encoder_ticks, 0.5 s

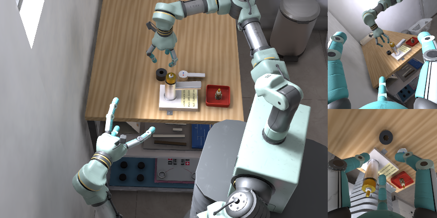R joints 113 61 -112 98 -113 106 -29, 479 -393 154, 0 0 -100, -87 -50 0, 59, tips 0 -37 146, 32 18 147, -32 19 147. L joints 51 25 -17 104 -91 91 -152, 461 41 335, -11 -99 -7, -99 11 -2, 142, tips 0 82 147, 71 -41 147, -71 -41 147. Torso joints 308. Base. Camera 126 766 1535, 17 -55 -82, -95 -31 1
3334,2744,777,3160,762,3252,1718,59,0,-37,146,32,18,147,-32,19,147,2632,2335,1858,3234,1008,3079,324,142,0,82,147,71,-41,147,-71,-41,147,308,0,0,2048

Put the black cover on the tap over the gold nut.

3182,2742,778,3089,760,3090,1656,59,0,-37,146,32,19,147,-32,19,146,2632,2336,1858,3235,1008,3079,324,142,0,82,147,71,-41,147,-71,-41,147,308,0,0,2048
